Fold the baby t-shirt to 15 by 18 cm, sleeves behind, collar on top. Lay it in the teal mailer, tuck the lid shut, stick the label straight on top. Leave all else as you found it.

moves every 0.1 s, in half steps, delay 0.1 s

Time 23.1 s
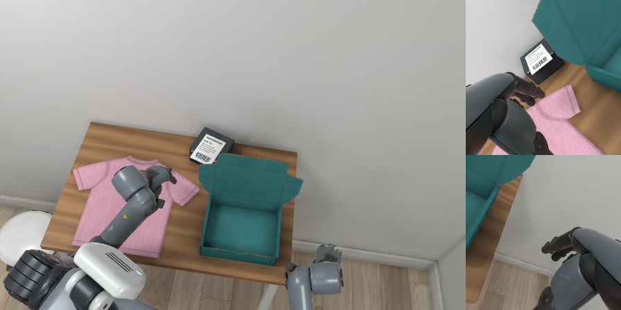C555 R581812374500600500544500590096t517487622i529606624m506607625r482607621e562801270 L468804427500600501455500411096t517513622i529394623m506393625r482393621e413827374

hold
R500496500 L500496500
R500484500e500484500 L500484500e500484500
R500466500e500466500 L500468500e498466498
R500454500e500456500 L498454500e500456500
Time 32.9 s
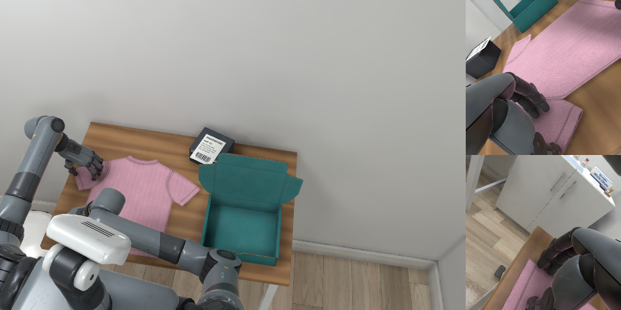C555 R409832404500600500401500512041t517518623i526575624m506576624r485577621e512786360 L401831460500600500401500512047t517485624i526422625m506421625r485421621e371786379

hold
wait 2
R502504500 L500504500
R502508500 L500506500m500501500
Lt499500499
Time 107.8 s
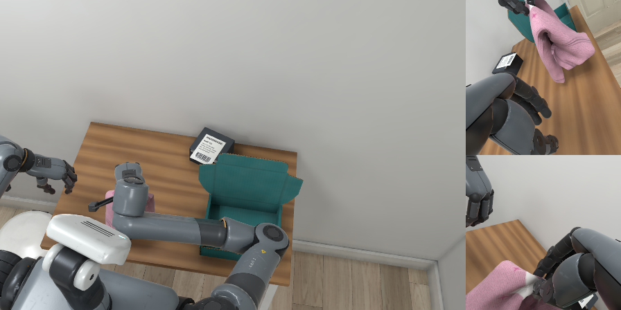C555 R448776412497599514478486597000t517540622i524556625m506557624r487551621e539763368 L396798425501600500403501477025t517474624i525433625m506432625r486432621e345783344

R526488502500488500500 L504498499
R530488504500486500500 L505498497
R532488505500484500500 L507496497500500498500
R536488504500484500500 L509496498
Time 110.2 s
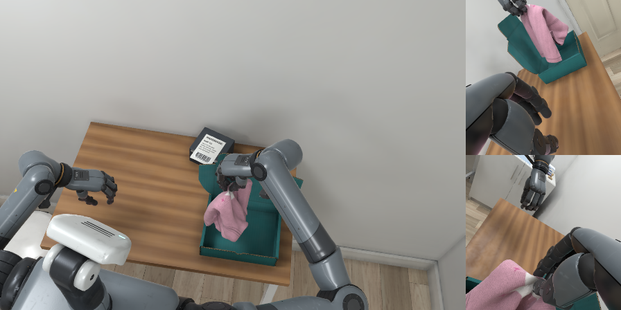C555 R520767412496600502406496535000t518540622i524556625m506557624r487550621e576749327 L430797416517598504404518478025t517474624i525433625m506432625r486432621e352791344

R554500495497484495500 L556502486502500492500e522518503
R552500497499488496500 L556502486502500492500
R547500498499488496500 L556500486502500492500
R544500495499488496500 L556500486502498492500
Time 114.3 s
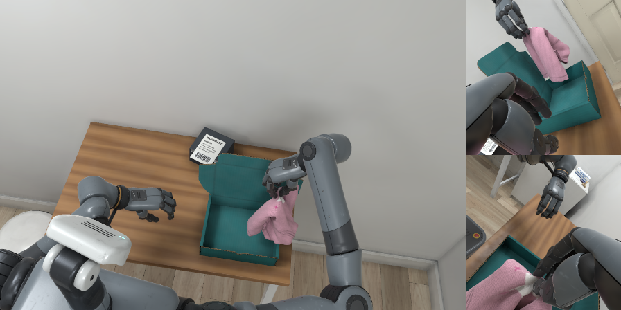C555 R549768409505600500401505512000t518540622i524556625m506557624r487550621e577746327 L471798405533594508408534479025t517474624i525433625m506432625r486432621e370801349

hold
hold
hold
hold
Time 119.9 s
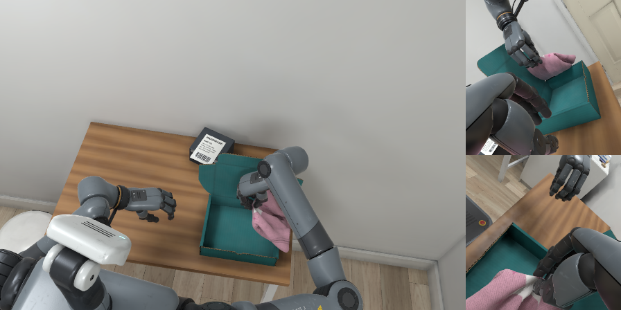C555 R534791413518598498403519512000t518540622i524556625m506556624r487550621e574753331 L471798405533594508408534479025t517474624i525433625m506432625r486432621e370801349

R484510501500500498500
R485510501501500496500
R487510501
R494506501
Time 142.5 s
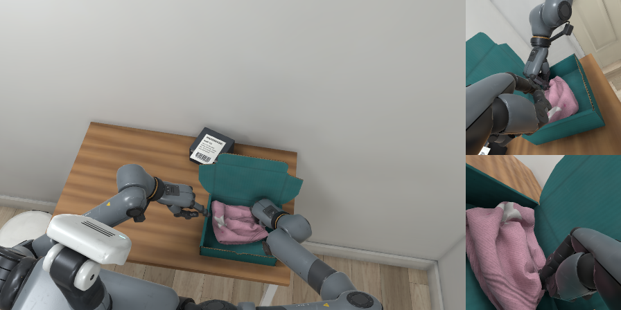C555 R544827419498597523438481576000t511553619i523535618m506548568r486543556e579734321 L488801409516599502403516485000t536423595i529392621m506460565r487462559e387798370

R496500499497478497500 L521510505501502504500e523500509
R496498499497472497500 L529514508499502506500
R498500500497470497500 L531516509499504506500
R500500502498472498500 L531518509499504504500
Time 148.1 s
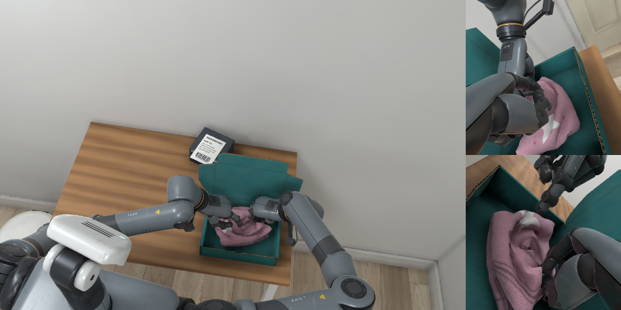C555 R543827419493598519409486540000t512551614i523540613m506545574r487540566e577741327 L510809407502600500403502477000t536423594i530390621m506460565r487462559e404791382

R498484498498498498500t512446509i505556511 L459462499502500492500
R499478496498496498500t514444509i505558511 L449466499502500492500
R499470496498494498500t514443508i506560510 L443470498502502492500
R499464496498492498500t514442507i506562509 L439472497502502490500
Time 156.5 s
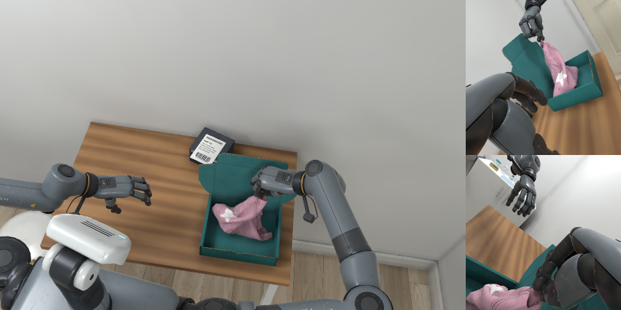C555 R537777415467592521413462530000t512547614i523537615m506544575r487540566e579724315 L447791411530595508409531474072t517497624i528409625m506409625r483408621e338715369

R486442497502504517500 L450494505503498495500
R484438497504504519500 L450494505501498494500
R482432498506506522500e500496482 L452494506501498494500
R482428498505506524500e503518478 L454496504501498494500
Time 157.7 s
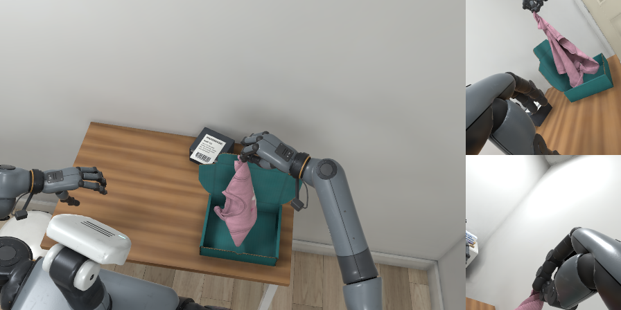C555 R520733415436566539443425534000t512547614i523537615m506544575r487540566e580734306 L418787415544589515416546472072t517497624i528409625m506409625r483408621e332711342

R483482502503504505500t516465507 L483498502
Rt512465507
R500500500t516465507 L500500500
Rt512465508
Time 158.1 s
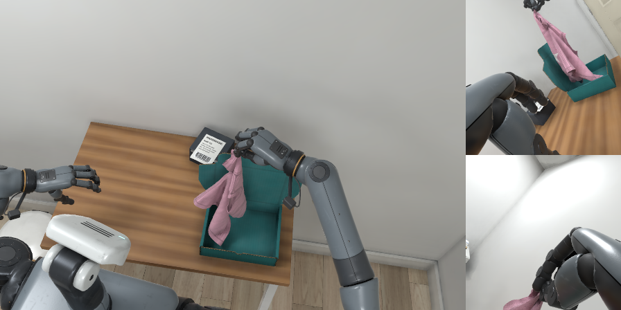C555 R518730416435564541446423534000t512547614i523537615m506544575r487540566e580735306 L416786415545588515417547471072t517497624i528409625m506409625r483408621e332711341

Rt516465508
Rt512465508
Rt516465508
Rt512465508
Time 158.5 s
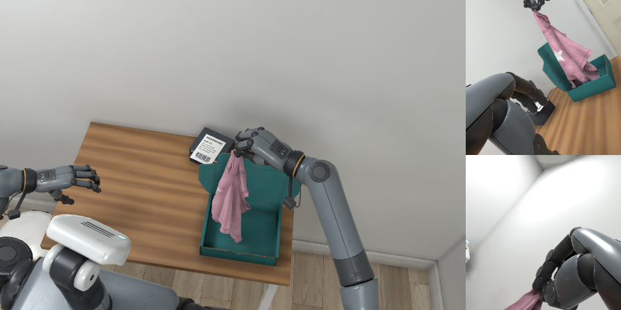C555 R518730415435564541446423534000t512547614i523537615m506544575r487540566e580735306 L416786415545588515417547471072t517497624i528409625m506409625r483408621e332710341

Rt516465508
Rt512465508
Rt516465508
Rt512465508
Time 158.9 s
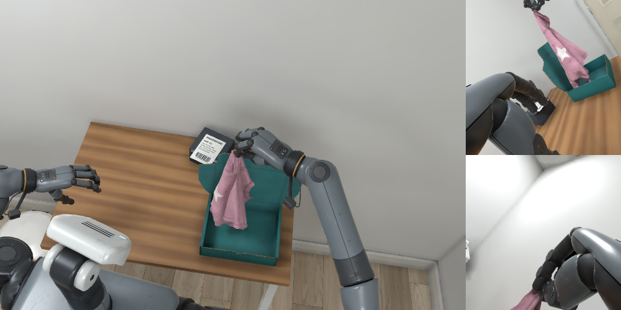C555 R518730415435564541446423534000t512547614i523537615m506544575r487540566e580735306 L416786415545588515417547471072t517497624i528409625m506409625r483408621e332710341

Rt516465508
Rt512465508
Rt516465508
Rt512465508
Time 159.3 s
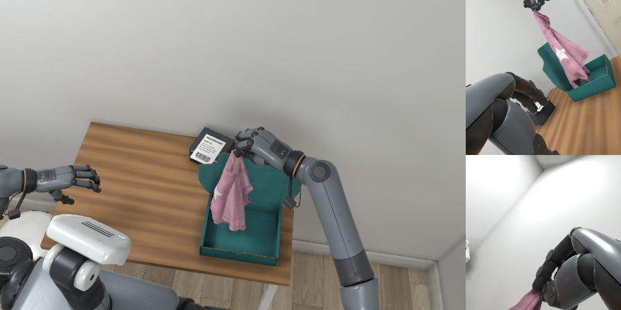C555 R518730416435564541446423534000t512547614i523537615m506544575r487540566e580735306 L416786415545588515417547471072t517497624i528409625m506409625r483408621e332710341

Rt516465508
Rt512465508
Rt516465508
Rt512465508
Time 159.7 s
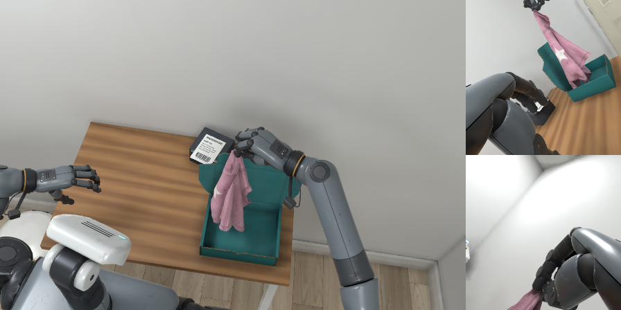C555 R518730416435564541446423534000t512547614i523537615m506544575r487540566e580735306 L416786415545588515417547471072t517497624i528409625m506409625r483408621e332710341

Rt516465508
Rt512465508
Rt516465508
Rt512465508
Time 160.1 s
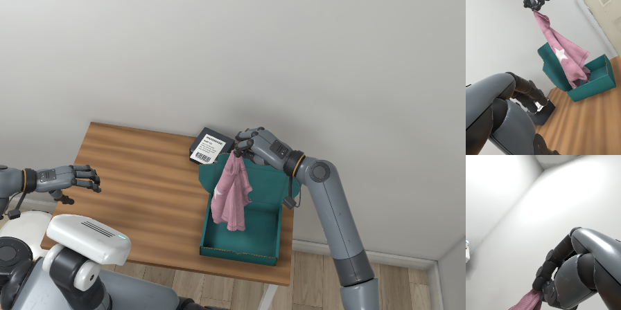C555 R518730416435564541446423534000t512547614i523537615m506544575r487540566e580735306 L416786415545588515417547471072t517497624i528409625m506409625r483408621e332710341

Rt516465508
Rt512465508
Rt516465508
Rt512465508
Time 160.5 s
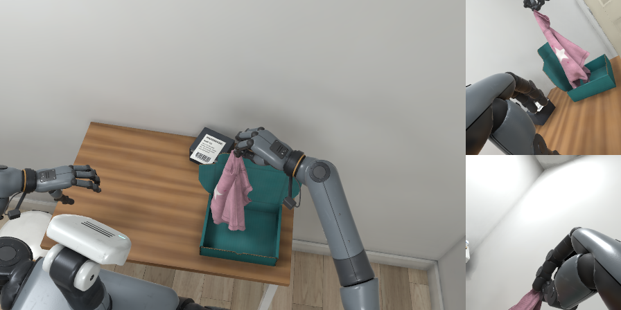C555 R518730416435564541446423534000t512547614i523537615m506544575r487540566e580735306 L416786415545588515417547471072t517497624i528409625m506409625r483408621e332710341

Rt516465508
Rt512465508
Rt516465508
Rt512465508
Rt516465508
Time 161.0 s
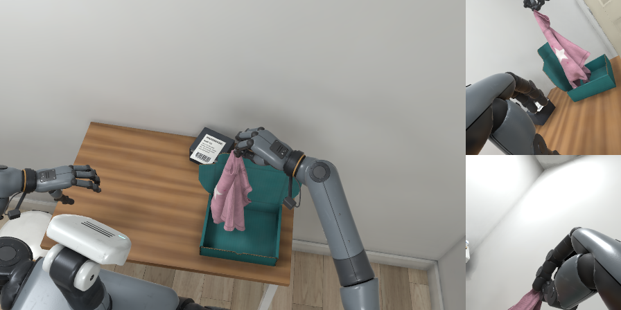C555 R518730416435564541446423534000t512547614i523537615m506544575r487540566e580735306 L416786415545588515417547471072t517497624i528409625m506409625r483408621e332710341

R498492500t512465508 L499498504
R496482501502500502500t516465508 L496496507500502498500
R491474502t512465508e500512508 L492494510501504496500e499500506
R487468501502502502500t516465508e500520510 L491492514503504497500
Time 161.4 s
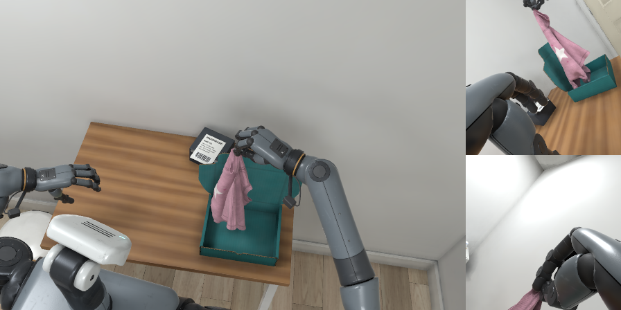C555 R517728416435563541446423534000t512547614i523537615m506544575r487540566e580736307 L416785416546588515417548472072t517497624i528409625m506409625r483408621e332711342

R483466502503502505500t512465508e499516512 L490492516503502497500
R481464502503502505500t516465508e499514516 L488492516501502494500
R479464504501502504500t512465508e501512516 L488490518501504494500
R474468507503502505500t516465508e500510520 L488490520501506494500e501504516
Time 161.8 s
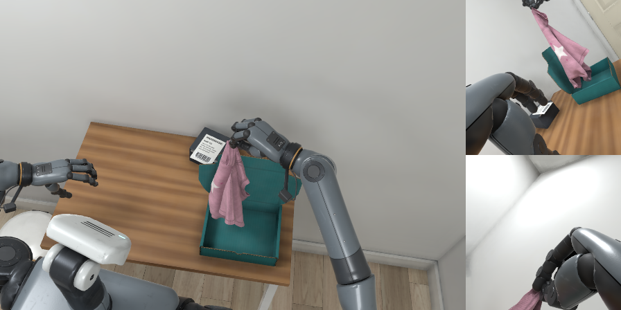C555 R514720416434561543449421533000t512547614i523537615m506544575r487540566e580739310 L413784419549586515418551475072t517497624i528409625m506409625r483408621e332712343

R470472508503502503500t512465508e500512518 L487488522501506494500
R468478507502504502500t516465508e498508520 L487488522501504494500
R463488508t512465508e497512524 L487490522501504494500
R459492510502502502500t516465508 L485488521503504495500
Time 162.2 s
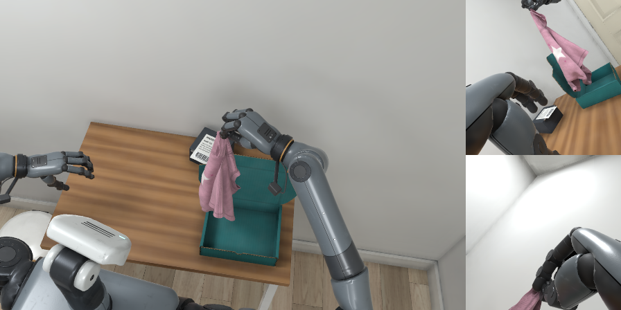C555 R507715418433559545451420533000t512547614i523537615m506544575r487540566e579741315 L411781424553583514419555478072t517497624i528409625m506409625r483408621e332712347

R454496513502502502500t512465508 L485488523501504494500
R452496514502504500500t516465508 L485488523501506494500
R445496517502504500500t512465508 L487490522501506494500
R443496518t516465508 L487488522501504494500
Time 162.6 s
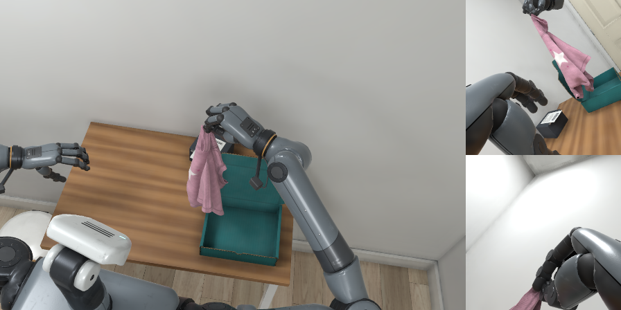C555 R496714421434559546452419534000t512547614i523537615m506544575r487540566e579737321 L408778429558581513421559483072t517497624i528409625m506409625r483408621e332713351

R440498520502502502500t512465508 L487488522501504494500
R440498522t516465508 L488490520501504494500
R440498524502502500500t512465508e488440534 L488490520501504494500
R438498523502504500500t516465508 L488490520501504494500
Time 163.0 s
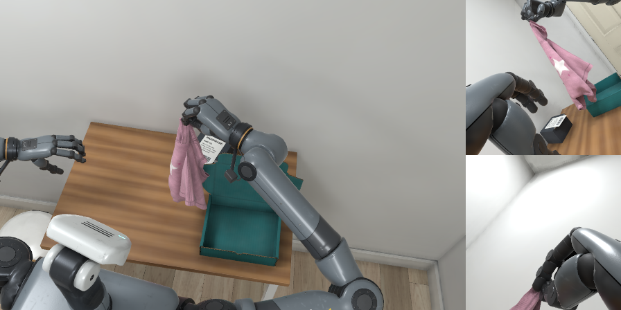C555 R483713426433558547453418533000t512547614i523537615m506544575r487540566e577728329 L405776434562578511423563486072t517497624i528409625m506409625r483408621e333714355

R444498521t512465508 L488490516501504494500
R452498514t516465508 L491492512501504496500
R460500514t512465508 L494494511500502498500
R464498515t515465507 L494494511501502496500
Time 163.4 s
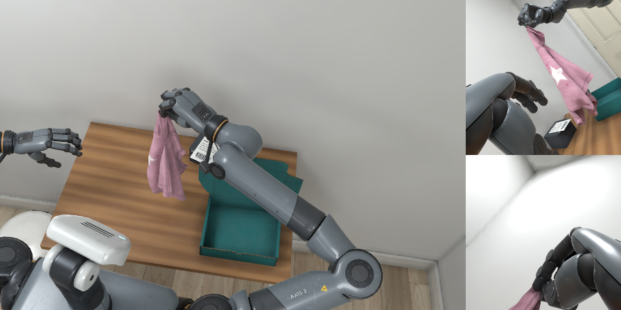C555 R471713431434558548453418534000t512547614i523537615m506544575r487540566e572710334 L403774437565576510425565488072t517497624i528409625m506409625r483408621e334715358

R466498515500502500500t512465508 L494496511501502496500
R479500510t515465508 L497498505
R495500505500502500500t512465508
Rt501496502i500498499
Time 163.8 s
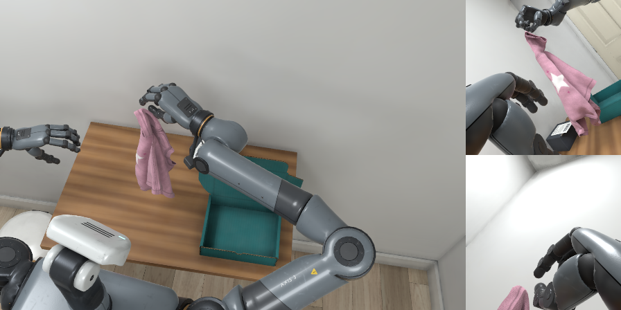C555 R465713433434557549454418534032t524519622i528591626m506544575r487540566e567700336 L401773439566574509427567489072t517497624i528409625m506409625r483408621e334715359

Rt493509501i497475500
Rt493511501i497473500 L500500500
hold
Ri499493499
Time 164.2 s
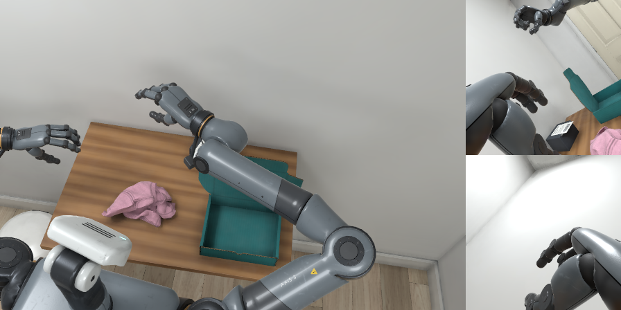C555 R465713433434557549454418534020t519522624i526574626m506544575r487540566e567700336 L402773439566574510426567489072t517497624i528409625m506409625r483408621e334715359

hold
R500500498
hold
hold
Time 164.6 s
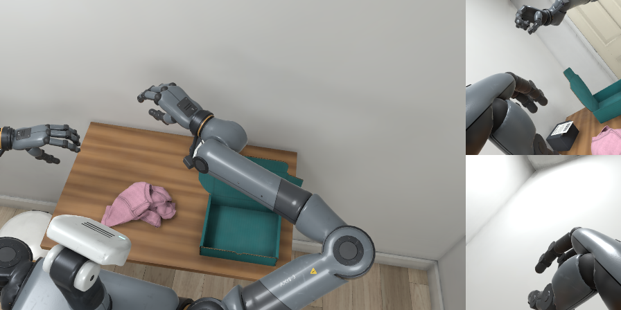C555 R465713433435557549454418534013t517526624i525567625m506544575r487540566e567700336 L402773439566574510426567489072t517497624i528409625m506409625r483408621e334715360

hold
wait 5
B492500500
B477500500
B462500499
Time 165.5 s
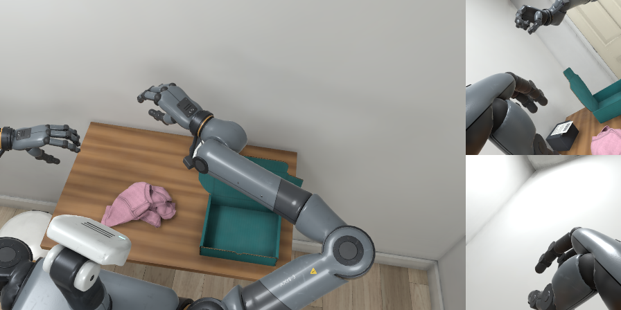C555 R465713433434557549454418535013t517526624i525567625m506544575r487540566e567700335 L402773439566574509426567489072t517497624i528409625m506409625r483408621e334715358

B453500499
B452500500
B458500500
B472500500
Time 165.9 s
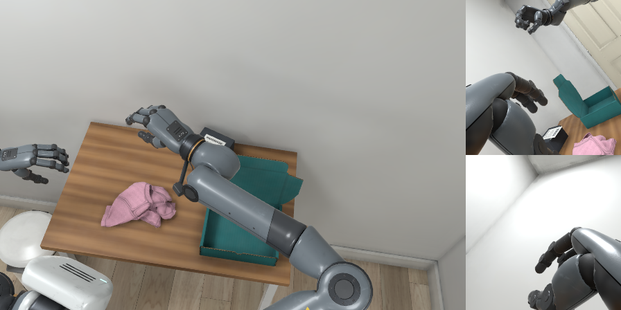C555 R459712410435557550454418534013t517526624i525567625m506544575r487540566e561700312 L396772416566574510427567490072t517497624i528409625m506409625r483408621e328715336

B488500500
hold
hold
hold
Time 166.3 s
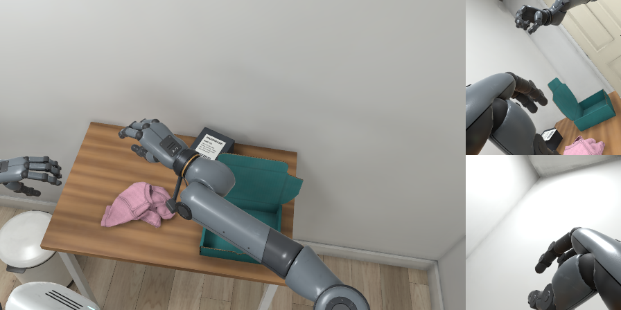C555 R458713407435557550454418534013t517526624i525567625m506544575r487540566e560700309 L395773412566574510426567489072t517497624i528409625m506409625r483408621e327715333

hold
hold
hold
hold
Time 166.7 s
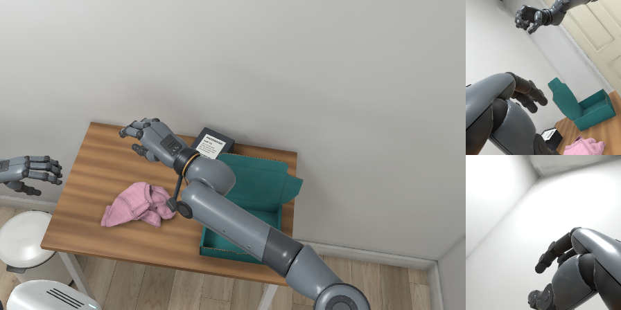C555 R458713406435557549454418534013t517526624i525567625m506544575r487540566e560700310 L395773412566574510426567490072t517497624i528409625m506409625r483408621e327715333

hold
hold
hold
Rt499496501i501506502m500500505r500500501
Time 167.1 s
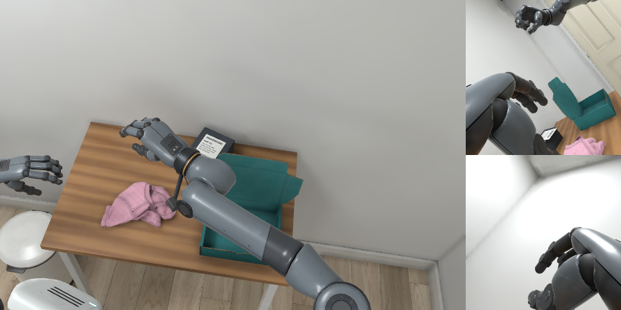C555 R458713407435557549454418534013t517526624i525567625m506544575r487540566e560700310 L395773413566574509426567489072t517497624i528409625m506409625r483408621e327715333

Rt499484502i501516502m500503520r500498513
Rt500471500i503529500m500524541r500511539
Rt500468497i503529498m500555543r497547553
Rt501476496i502520497m500553528r495564540
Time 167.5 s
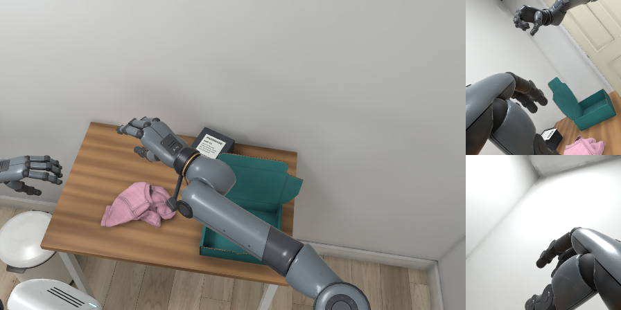C555 R458713407435557549454418534037t516511626i527583627m506547597r487538582e560700310 L395773413566574509426567489072t517497624i528409625m506409625r483408621e327715333

Rt500487497i501510498m500537509r496548517
Ri501506498m500518500r498522500
Rr499512498
hold
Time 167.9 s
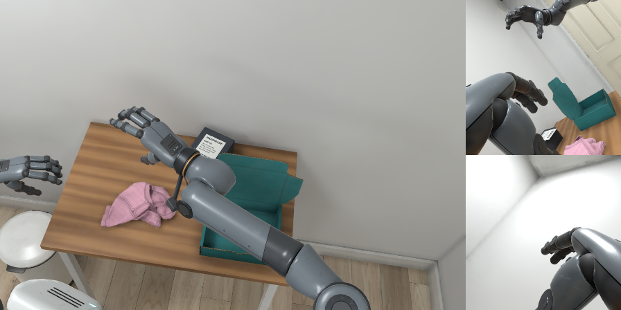C555 R458713407435557549454418534096t517488622i529604624m506602625r483598623e560700310 L395773413566574509426567490072t517497624i528409625m506409625r483408621e327715333

Rm500502500
hold
hold
hold
Le495506497
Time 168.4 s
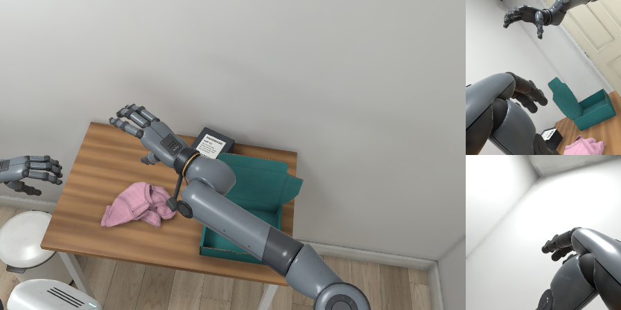C555 R458713407435557549454418534096t517487622i529606623m506607625r482607621e560700310 L395773413566574509426567490072t517497624i528409625m506409625r483408621e327715333

hold
hold
hold
Le498502500
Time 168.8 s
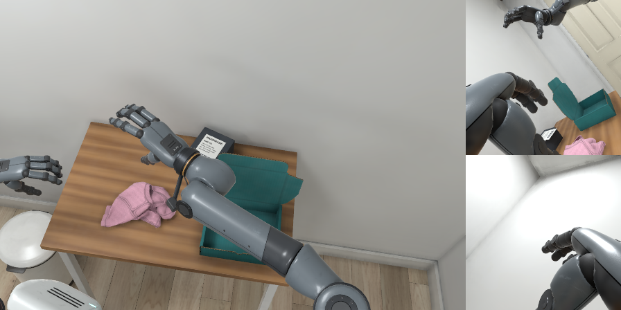C555 R458713407435557549454418534096t517487622i529606623m506607625r482607621e560700310 L395773413566574509426567490072t517497624i528409625m506409625r483408621e327716333

Le496506499
Le495510497
hold
Le495512495
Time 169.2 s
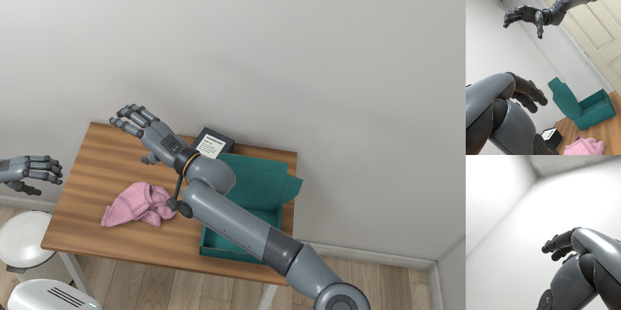C555 R458713407435557549454418534096t517487622i529606623m506607625r482607621e560700310 L395773413566574509426567489072t517497624i528409625m506409625r483408621e326717332

hold
hold
Le497512497
hold
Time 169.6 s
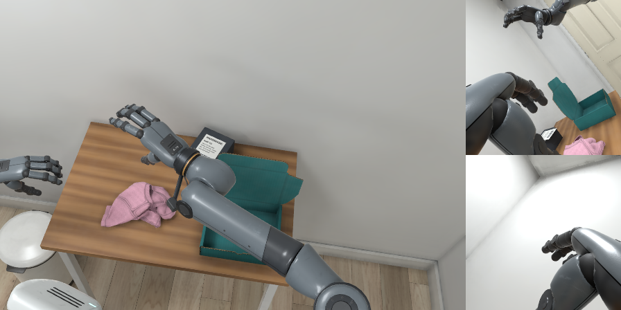C555 R458713407435557549454418534096t517487622i529606623m506607625r482607621e560700310 L395773413566574509426567490072t517497624i528409625m506409625r483408621e326720331

Le493520492
Le492526490
Le490532488
Le492540492
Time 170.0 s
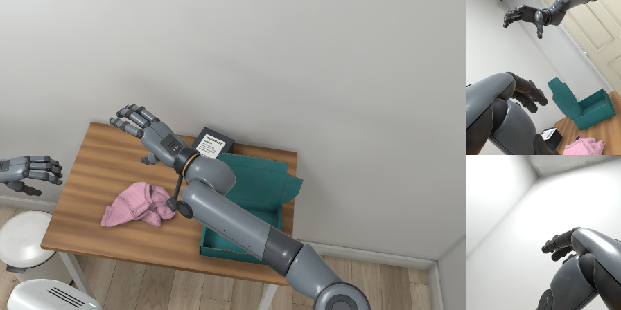C555 R458713407435557549454418534096t517487622i529606623m506607625r482607621e560700310 L395773413566574509426567489072t517497624i528409625m506409625r483408621e325723330

R502504500t500512502i499490502m500495500r500495500 L506502499500496500500t500496500i500505500m500505500r500505500e491536486
R506512501498500498500t500517502i498484502m500489500r501489500 L516508499500488502500t500491500i499510500m500510500r501511500e493520484
R512520501497500495500t500517501i498484501m500488500r501489500 L525512499499482504500t500498500i500502500m500501500r501506500e494506480
R514524501497500495500t500508500i499489500m500488500r501490499 L531512499499478504500t500488500i500506500m500503500r500505500
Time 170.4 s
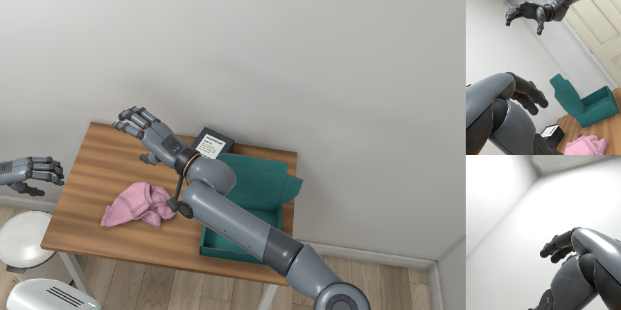C555 R459715407435559549453419535081t517500624i528594625m506600625r483599621e561701310 L397774413565575513426566485061t517492624i527416625m506415625r484415621e323730327

R514524501497500495500t500505500i500496500m500489500r501489500 L535514499499476506500t500499500i500503500m500504500r500502500
R516526503495500495500t500505500m500499500 L535516499499474506500t500498500m500505500
R516530503495500495500t500502500i500499500m500495500 L537518500499472506500t500498500i500503500m500502500
R518532504495500493500m500497500r500498500 L539518500499470506500t501486498i499508499m500503499r500501500
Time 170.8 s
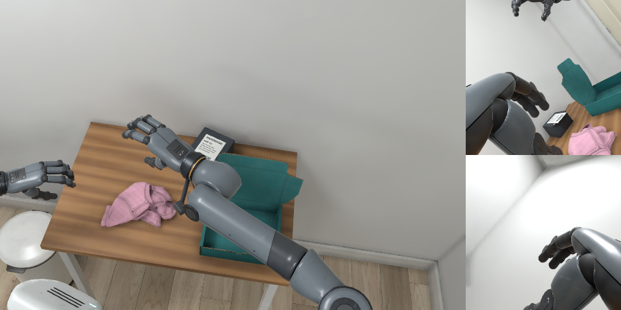C555 R462721407438563547450422538065t517508624i527588625m506590625r484587621e563705310 L405778413558578524428563470054t517489624i527419625m506418625r484418621e321731322

R518534502495500493500 L541518501497470505500t500501500i500501500m500501500
R520536504495502493500i500499500 L541520499497470505500t500503500i500498500
R520538504493500492500 L543522501497468505500
R520538502493500492500 L543524501497468505500
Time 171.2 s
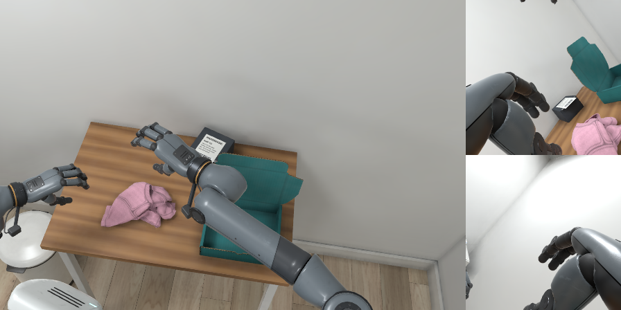C555 R467730408442569544445427541062t517507623i527586625m506587625r484586621e566715310 L414783414546581535436558450051t517487624i527420625m506419625r484419621e321741319

R521540505493500492500 L543524501497470505500
R520540504496500491500 L542522503497470503500
R520544502493500492500 L540522503497470503500
R522542503493500492500 L540524503497470503500
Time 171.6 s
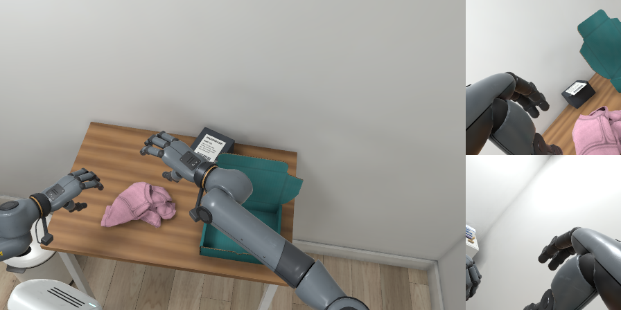C555 R472739409446574541441433544062t517507623i527586625m506587625r484586621e567721309 L423788415534584543448555434052t517488624i527419625m506419625r484419621e324757322

R521542505494500490500 L538524504497472503500
R521544505494500490500e500506502 L536524506495472503500
R521544505492500490500 L534526505495474503500e553578522
R523544505492500490500 L532526505497476503500
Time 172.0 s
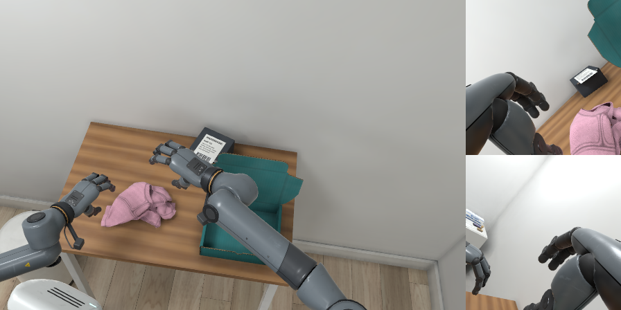C555 R476748409451579537437438547062t517507623i527586625m506587625r484586621e568723309 L430793416524585546461552424052t517488624i527419625m506419625r484419621e331771326

R522544503493500492500 L528524504498478502500
R522542503493500492500 L525522506498478502500
R523542505494500490500 L525524507498480502500
R521542505494500490500 L523524507498482502500
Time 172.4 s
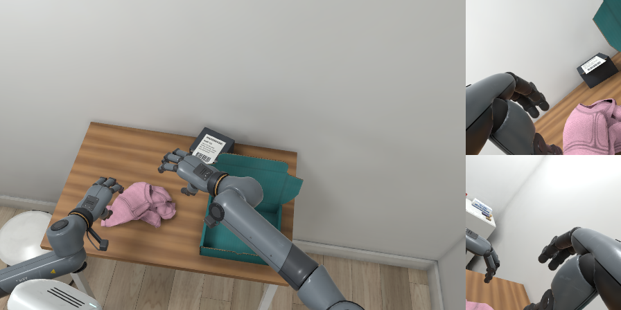C555 R482759410457584532433446550062t517507623i527586625m506587625r484586621e568727309 L436799417514587547475550417052t517488624i527419625m506419625r484419621e346787330

R520542502494502490500 L521524507498482502500
R520540504494502490500 L521522507498482500500
R520538504493500492500 L519520506498484500500
R520538502495500493500 L517520508500486502500
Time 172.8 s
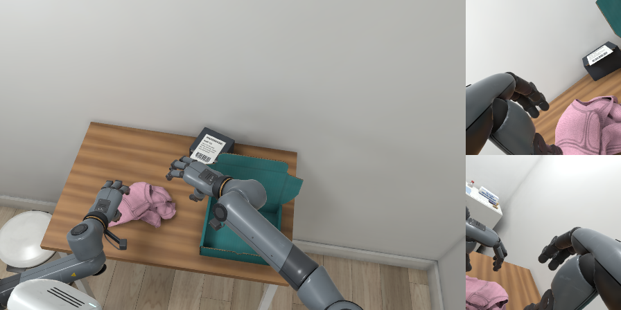C555 R486768411462588528430453553062t517507623i527586625m506587625r484586621e568729310 L441804419508588547487548413052t517488624i527419625m506419625r484419621e355794333

R520538502495500493500e500504502 L515520507500486502500
R518536504493500492500e496498507 L515520505498488500500
R516532503495500493500e497502505 L513518507498490500500e525510509
R516530503495500493500 L508516508500490500500
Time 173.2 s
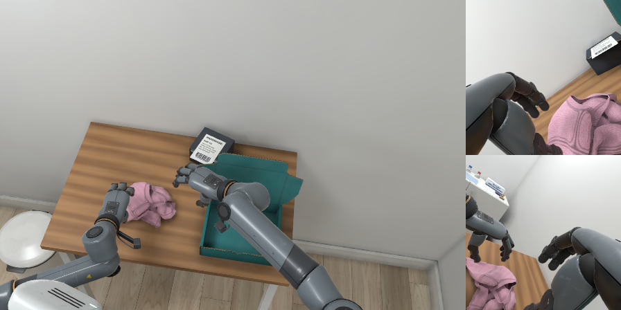C555 R491777411467591525427459555062t517507623i527586625m506587625r484586621e568730311 L444809420503588547495547412052t517488624i527419625m506419625r484419621e362797334

R514528503495500493500 L509514506500492500500
R514530501495500495500 L507516504500494500500
R512524503497500495500 L505512503500494500500
R510522502497500495500 L505512505500494500500
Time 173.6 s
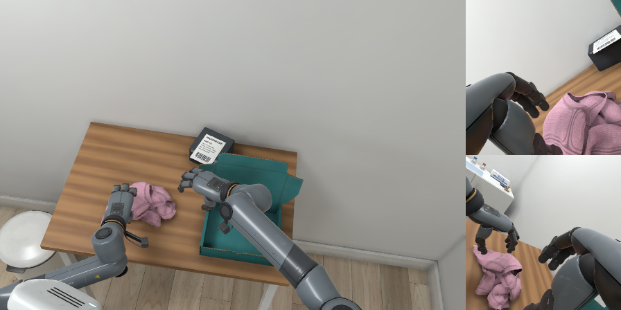C555 R494782412471593522426463556062t517507623i527586625m506587625r484586621e567731311 L445812421500588547499547412052t517488624i527419625m506419625r484419621e366798335

R508516502 L503510505
R504508501 L502504500
hold
hold
